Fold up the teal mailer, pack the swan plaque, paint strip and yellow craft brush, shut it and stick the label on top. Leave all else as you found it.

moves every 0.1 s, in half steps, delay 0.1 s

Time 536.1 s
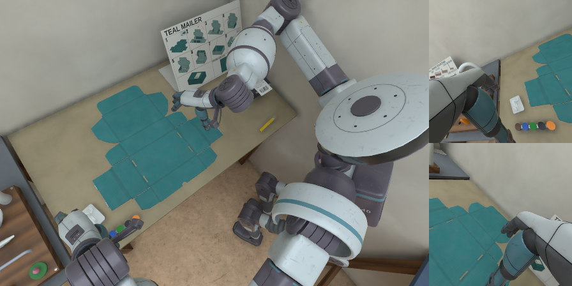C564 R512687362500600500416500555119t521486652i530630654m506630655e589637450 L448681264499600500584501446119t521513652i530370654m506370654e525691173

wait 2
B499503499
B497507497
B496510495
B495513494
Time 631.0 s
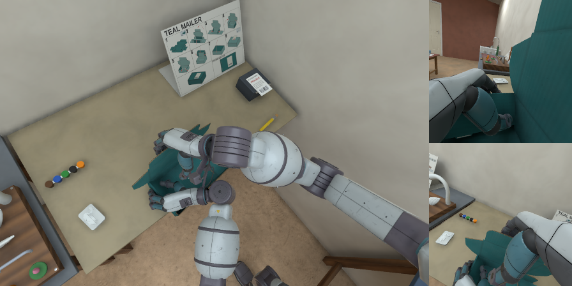C564 R497667310483597483433501574081t521507653i530608655m506609654e623676305 L486723302439567543571521567029t530469652i530418655m506421654e532703185

L484520500494498501500m500504499
L482520501
L483520499t492488498
Rm499500500 L481520498
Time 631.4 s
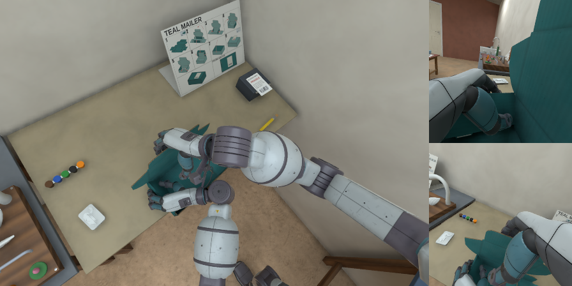C564 R497666310483597483433501574081t521507653i530608655m506609654e622676305 L485723302439567543571521567028t531469652i530419655m506422654e532703185

L483518499
L486518499
L486518499
L488516498
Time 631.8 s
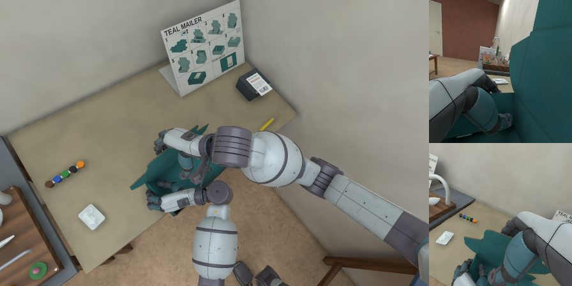C564 R497666310483597483433501574081t521507653i530608655m505609654e622676305 L483723302439567543571521567027t531469652i530419655m506423654e531703184

Rm501500500 L487516497
hold
L488514498
Rm500499500 Le492498504
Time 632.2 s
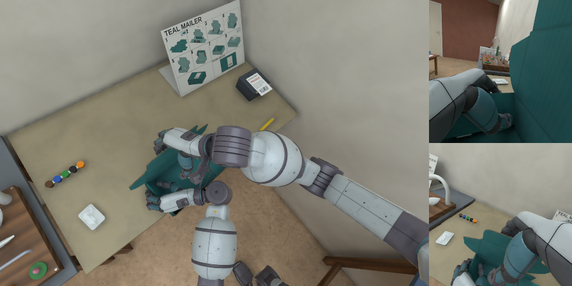C564 R497666310483597483433501574081t521507653i530608655m506609654e622676306 L483723302439567543571522567027t531469653i530420655m506423654e531703184

hold
hold
hold
Lt494480495i499516495m500505498
Lt495473492i499520493m501507497
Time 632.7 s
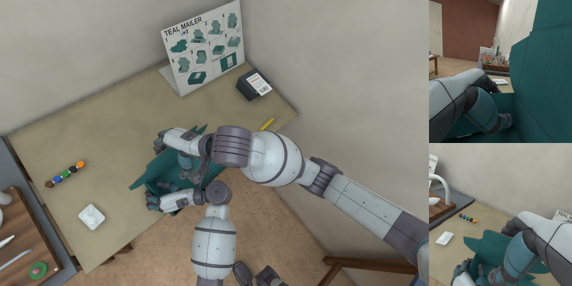C564 R497666310483597483433501574081t521507653i530608655m506609654e622676306 L483723302439567543571522567027t531469653i530420655m506423654e530703184

Lt495472492i499521493
L491514498497498500500
hold
Rm500499500 Lm500507497
hold
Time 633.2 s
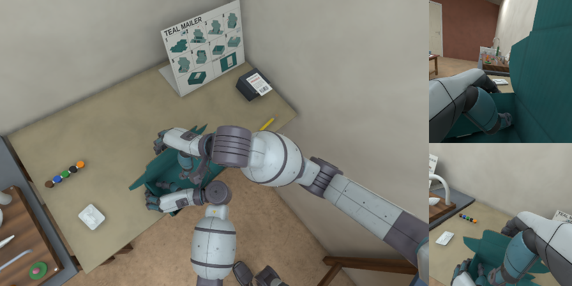C564 R497666310483597483433501574081t521507653i530608655m506609654e622676306 L482723302439567543571522568025t530467652i530420654m506424653e530703184

hold
R492478507t500504500i500496500
R488452511t500507500i500493500m499500500
R498434509t500510500i500490500m500501500
R516434500t500511500i500489500
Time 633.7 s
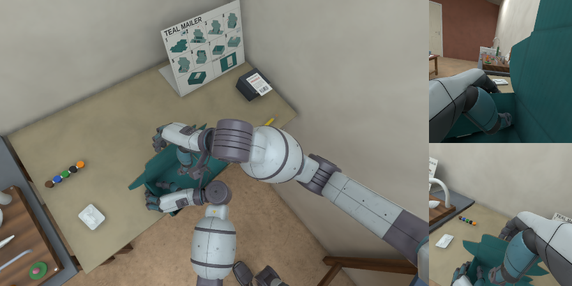C564 R496659311482597483433501574073t521512653i530603655m506609654e619674307 L482723302439567543570522568025t530467652i530420654m506424653e530703184

R547444492t500510500i500489500 L496514499
R574466490t500509500i500495500
R587498497501498498500t500502500i500496500
R587524510503494500500t500501500
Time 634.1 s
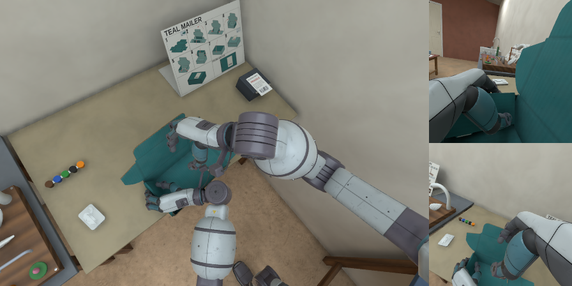C564 R507649310482597483433500574056t522524653i530592655m506609654e621671310 L482724302439567543570522568025t530467652i530420654m506424653e530703184

R579550527503492502500t500497500i499500500
R571568536503490502500t500507499i500495499m500496500
R568576543503488502500t500499500i500499500m500499500
R566578542505486504500t500502500m500496500
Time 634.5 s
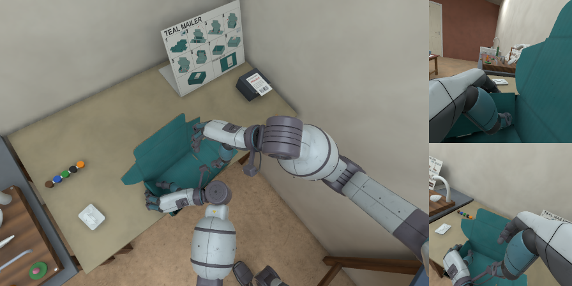C564 R524660315481597485428497570052t522526653i530588654m506608655e644676309 L482724302439567543570522568025t530467652i530420654m506424653e530703184

R566578545506488505500m500494500e631500476
R566580542506488505500m500490500
R561582538506488505500m500489500
R554586532509490505500m500489500
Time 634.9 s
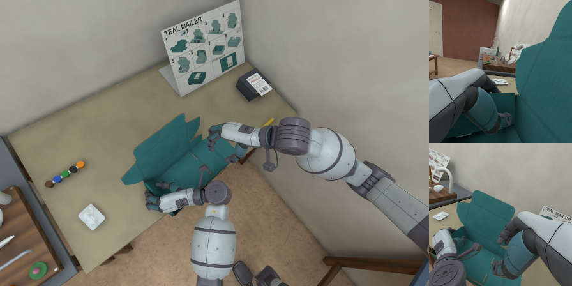C564 R538677324479597487422491562048t522526653i530589655m506599655e671677304 L482724302439567543570522568025t530467652i530420654m506424653e530703184

R541592525512492504500t500508499i500495499m500499499
R532600518513492506500t501521495i500487497m500497498
R524604509516492505500t500498500i500502500m500497500
R518604504516494505500
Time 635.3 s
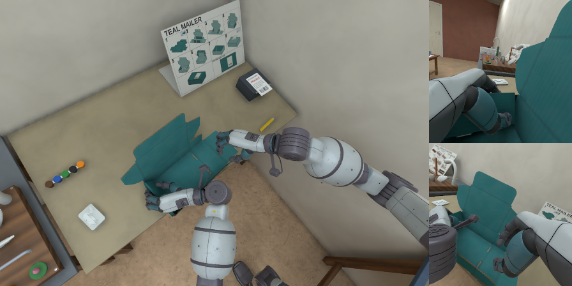C564 R547696329476597495419483556028t522539651i530581653m506593653e689677295 L482724302439567543570522568025t530467652i530420654m506424653e530703184

R510598500512496504500
R504590498510498503500t500496501
R498580499
R496572499502498501500
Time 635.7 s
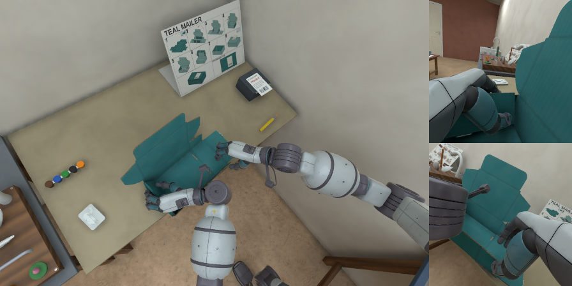C564 R549716330474597502418476552043t521526653i530590654m506590654e696680286 L482724302439567542570522568025t530467652i530420654m506424653e530703184

R487552507502494501500
R476530517506488499500
R465506521507476498500
R458494518507466498500
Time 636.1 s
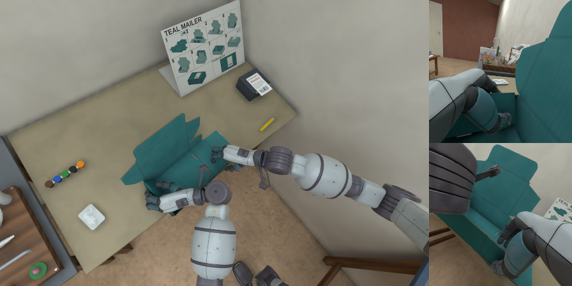C564 R546725331474596503414475545043t521526653i530590654m506590654e694681285 L482724302439566542570522568025t530467652i530420654m506424653e530703184

R453486514507464498500
R449484506504464498500
R444480496500470497500
R439480487494478498500
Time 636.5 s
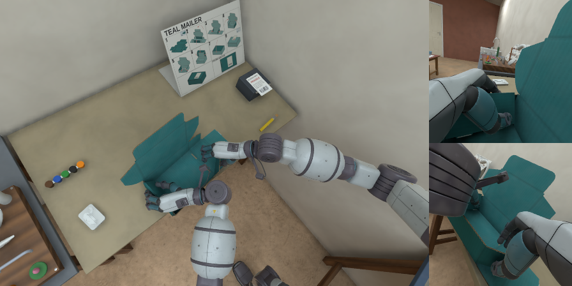C564 R536722333475597502405475521045t521524654i530590654m506590654e687673301 L482724302438566542570522568024t531467652i530420654m506424653e530703184

R440482473484486498500t500503499
R448484466477494497500t501503499
R460488458472504496500t501503499 L496514499
R475494454471510495500
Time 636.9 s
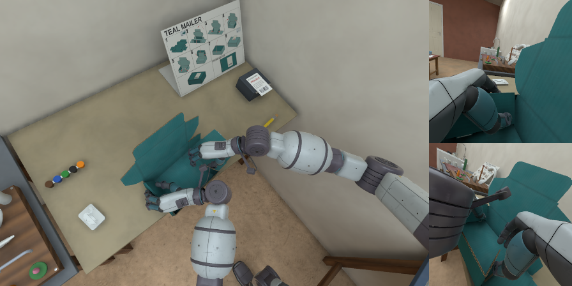C564 R525718327477597488403479516044t520526653i530590654m506590654e676672307 L482724302438566542570522568024t531467652i530420654m506424653e530703184

R489500456472514496500
R499504466480514497500 Lt495474491m500506498
R502504478490508497500t502500501
R501500493
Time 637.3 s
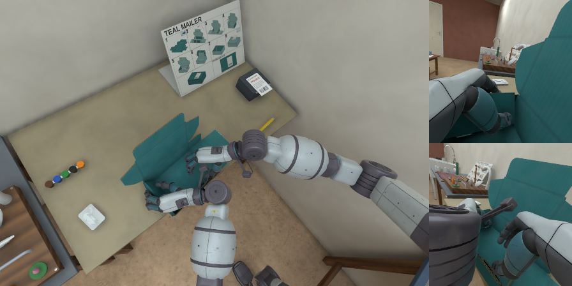C564 R523718318478594474405486527041t521528652i530590654m506590654e672675305 L482724302438566542570522568024t530466652i530420654m506424653e530703184

R499488504499504504500
R498474512498510506500t501498501
R503456525497518510500
R509446543494524513500
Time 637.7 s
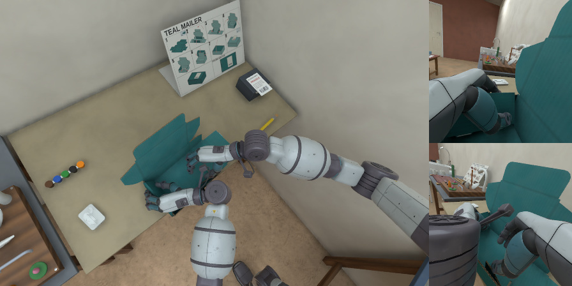C564 R523714319475593474407484532042t522527654i530590654m506590654e674676304 L482724302438566542570522568024t530466652i530420654m506424653e530703184

R525464568488528511500t500499500
R537488588484530508500
R544502602482532506500
R543506603482532506500
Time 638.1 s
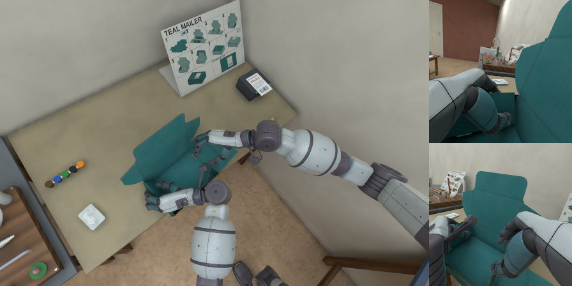C564 R529707334462588472417481552043t522526654i530590654m506590654e680675302 L482724302438566542570522568024t530466652i530420654m506424653e530703184

R533512600483530505500
R519522595483526502500
R494536582486522502500
R472546567489518501500
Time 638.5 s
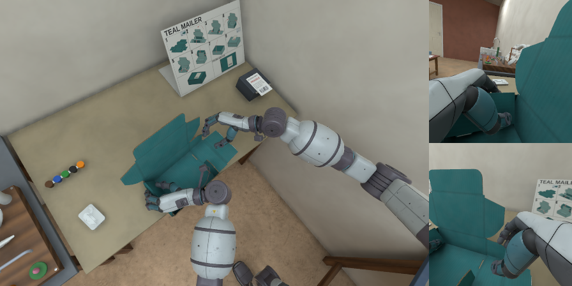C564 R535710354453583469430487570044t522526654i530590654m506590654e683674302 L482724302438566542570522568024t530466652i530420654m506424653e530703184

R460554532493512499500
R460554496
R475546464500502500500
R493530448501502498500
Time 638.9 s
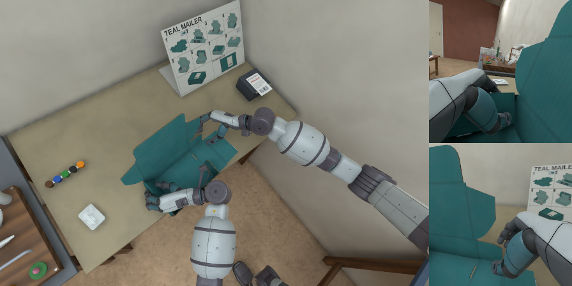C564 R527720358451581468435490575044t522526654i530590654m506590654e673678301 L482724302438567542570522568024t530466652i530420654m506424653e530703184

R518516445504502495500
R532502444507500495500
R530498440509498492500i500498500
R515498436510496490500
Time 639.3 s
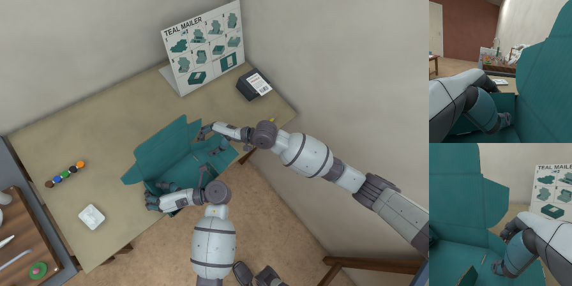C564 R532723347453584471435489575045t522526654i530592655m506590654e678682295 L482724302438567542570522568024t529466652i530420655m506423654e530703184

R494500434511490493500i500496500
R476502437514482498500
R460504450516478505500i500497500
R450504463518478512500
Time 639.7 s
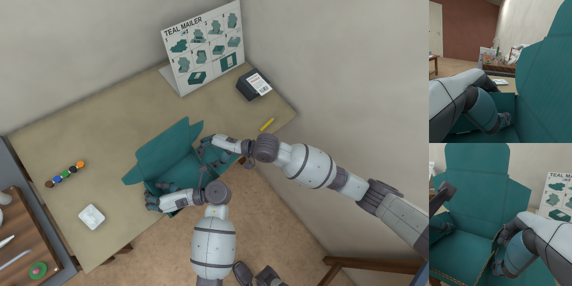C564 R530722334458588477429484568043t522526654i530589655m506590654e681684290 L482724302439567542570522568024t529466652i530420655m506422654e530703184

R445506479521480519500t499500499
R446508491521484522500
R464506500513492516500i500501500 Lt497476492i500522492
R484504500i500502500
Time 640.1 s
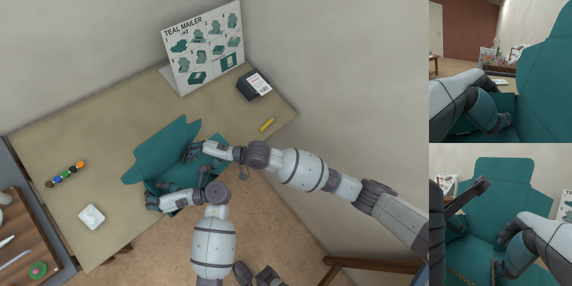C564 R519723330450585484424466555042t521526653i530588655m506589654e677685291 L482724302438567542570522568024t529466652i530420655m506423654e530703184

hold
Rm500502501
hold
Rt500500501
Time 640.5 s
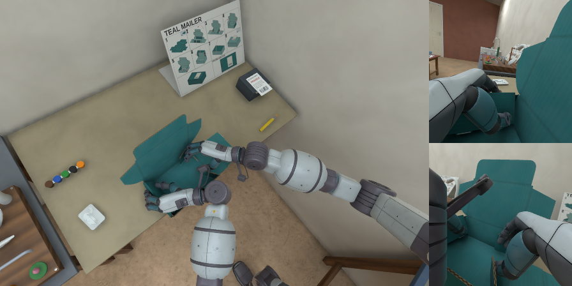C564 R518723330448584484424464555043t521526653i530590655m506589655e676685290 L482724301438567542570522568024t530466652i531420655m506423654e530703184

R498502503
R496504505
Rm499502500
hold
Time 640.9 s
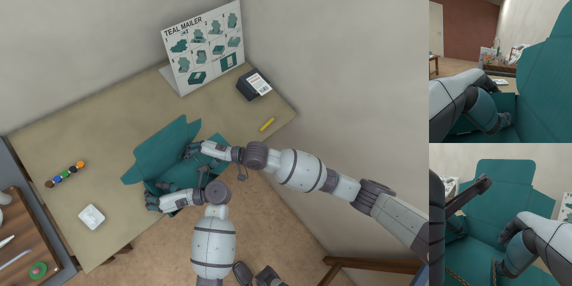C564 R518723330448584484424464555043t521526654i530590655m506590655e676685291 L482724301438567542570522568024t530466652i531420655m506423654e530703184

hold
R506466499498506499500
R513432500498510499500
R527426508493512499500m500501500
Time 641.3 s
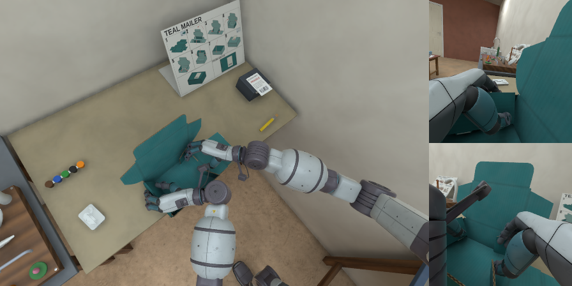C564 R519719330448584485426464557043t521526654i530590655m505591655e676686290 L482724302438567542570522568024t530466652i531420655m506423654e530703184

R539448521484512500500
R554470538475510503500m501499500
R561484546467506507500 Lt498475493m500507497
R561496548463504509500
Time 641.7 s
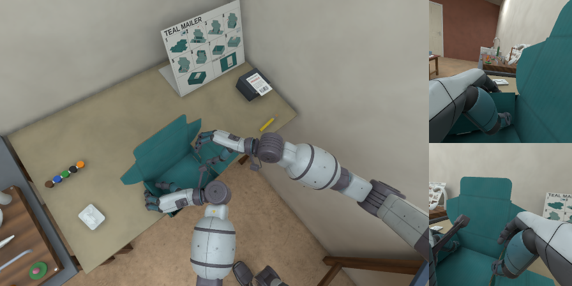C564 R528708335446581478431472567043t521526654i530590655m506591655e683684289 L482724301438567542570522568024t530466652i531420654m506423654e530703184

R552500547464502510500
R542508541464500510500
R533514536463498511500
R522520533463494511500
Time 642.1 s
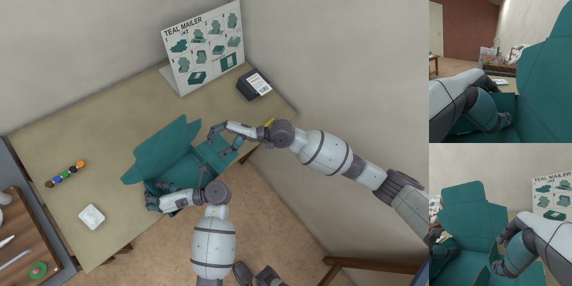C564 R539708343440569459433485573043t521526654i530590655m506590655e693674296 L482724301438567542570522568024t530466652i531420654m505423653e530703184

R516524531464492513500
R514524527464492513500
R514524524467494512500
R508514516480496509500
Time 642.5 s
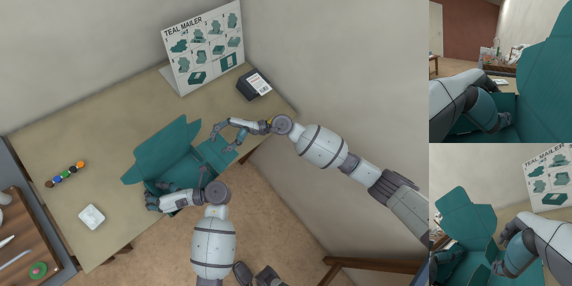C564 R543712348437550440430498572043t521526654i530590655m506590655e689675296 L482724301439567542570522568024t530466652i531420655m505423653e530703184

hold
R499502502
hold
Ri500501500
Rt500492501i500512500m500504500
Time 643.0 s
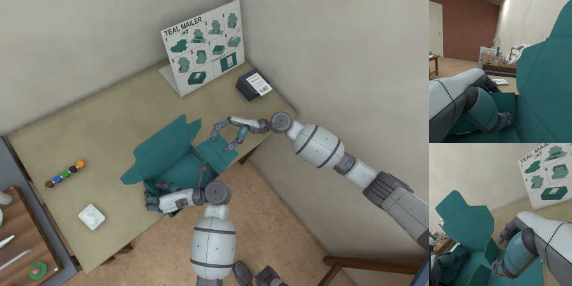C564 R544712349436544437429500571043t521526654i530590655m506590655e686678295 L482724301438567542570522568024t530466652i531420655m505423653e530703184

Rt498469500i500529497m499524498
Rt499451492i500555484m499546491
Rt501444478i500551480m500552484
Rt500462480m500541482
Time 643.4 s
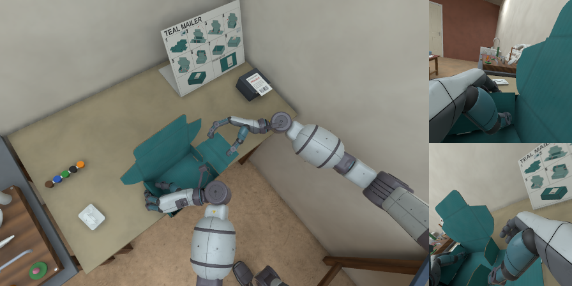C564 R544712349436544437430500571103t520496654i530623650m505616652e686678295 L482724301438567542570522568024t530466652i531420655m505423653e530703184

Rt500480485i500516489
Rt501491491m500512491
hold
Rt501498498
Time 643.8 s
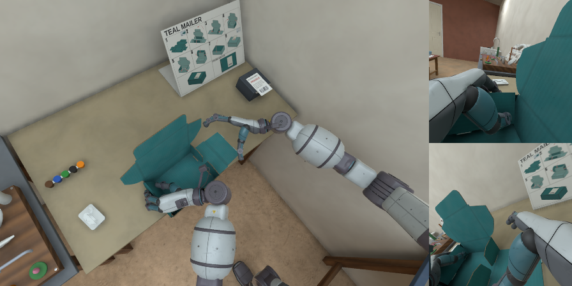C564 R544712349436544437430500571119t521457632i530658632m505657634e686678295 L482724301438567542570522568024t530466652i531420655m505423653e530703184

R496504499t500499499 Lt498480494i498518494m501506497
R484514485498502499500 L496508502502500494500t499492498i499507498m500502499
R472526468 L496502502507500488500t500501500i501500500m499500500
R462530457500502500500 L496498502510500485500i501500500m499500500
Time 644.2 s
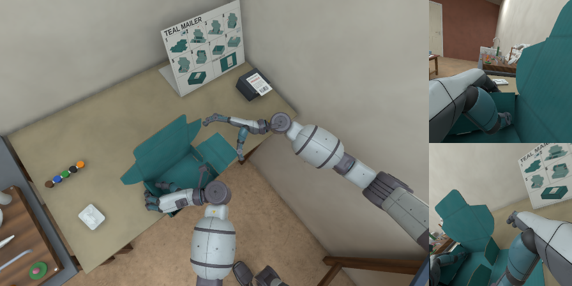C564 R542713348436544437430500571119t522456630i530659631m505660631e686679295 L482724302440567543571520568025t530466652i530419655m506422654e530703184

R461528456500504500500 L498492503511500486500i500499500
R464528459e488514486 L498488503513500487500t500499500i500499500m501500500
R470526464500502500500e489512488 L500488500513500487500t500501500i500498500m501498500
R474520472e487510490 L500488500511500486500t498504500i500495500m501494499
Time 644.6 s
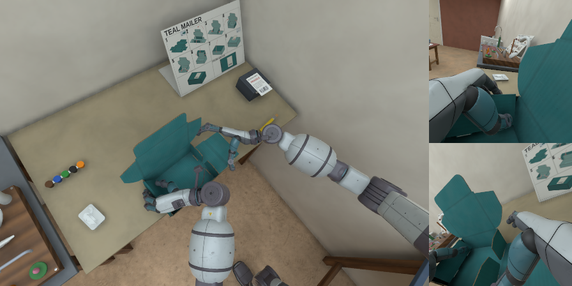C564 R535720339435544438431501573119t522456630i530659631m505660631e683682291 L482722302447569549572507569030t530469653i531418655m505420654e531703182

R477518474e487510490 L500488500511502486500t494504500i499495500m501492499
R479514481e488508493 L499492502507502491500t491503501i499497500m501493500
R481516479e488510493 Lt491502501m500496501
R479514481e488510493 Lt492501500m500500501
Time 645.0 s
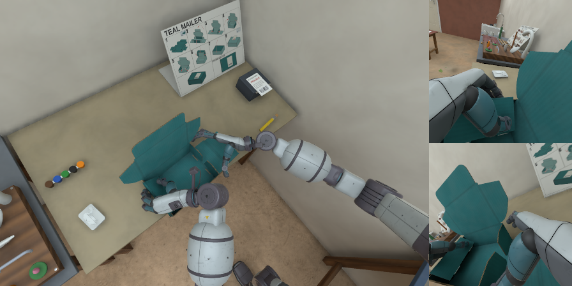C564 R529723334435544438431500573119t522456630i530659631m505660631e680684290 L482719303453569555573495568042t525474653i530413655m506412654e532704180

R481512482e489508494 Lt494500500
R489508488e494504495 Lt496499500m500502500
R497506495e500502497 Lt498498500
Re501500498
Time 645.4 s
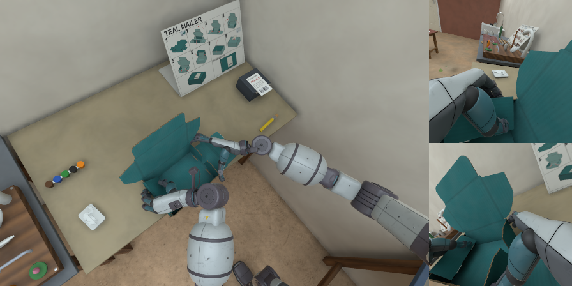C564 R526725330435544438431500573119t522456630i530659631m505660631e678686288 L482720303454570555573495568043t518475654i530413655m506412655e532704180

Lt500498499
Lt501498499
Lt502498499
L501502498t502498500
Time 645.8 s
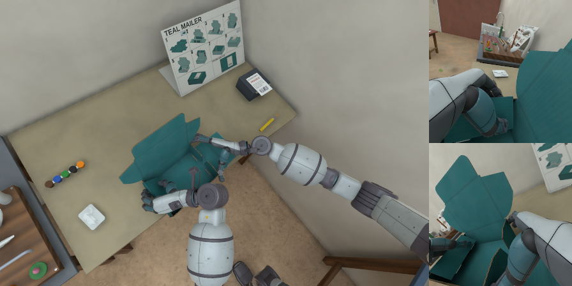C564 R526725330435544438431500573119t522456630i530659631m505660631e678686288 L482720303454570555573495568041t518474653i530413655m506412655e532704180

R501500498 L501502496t502497500i500502500m500501500
Lt502493499i500505499m500502499
R501500498 Lt501489498i500507498m500504499
Lt500493499i500505499m500502499
